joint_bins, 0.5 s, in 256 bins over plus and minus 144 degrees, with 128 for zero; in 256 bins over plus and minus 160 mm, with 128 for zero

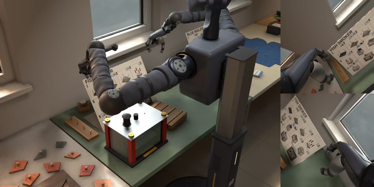R joints 100 51 -90 124 72 -67 50, 482 -115 307, 0 0 -100, 88 48 0, 56, tips 14 11 124, 24 82 126, 6 82 125, -10 40 66, -22 39 59. L joints 132 92 -114 123 85 -71 23, 443 378 331, 0 0 -100, -98 18 0, 54, tips 15 -12 124, 24 -81 126, 6 -81 125, -10 -40 66, -21 -39 60. Torso joints 764. Base. Camera -664 1147 1062, 61 -60 -53, -71 -71 -1

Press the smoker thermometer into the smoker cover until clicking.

128 128 128 128 128 128 128 149 128 128 128 128 128 128 128 128 128 128 128 128 128 128 128 128 128 128 128 128 128 128 143 128 128 128 128 128 128 128 128 128 128 128 128 128 128 128 128 150 126 118
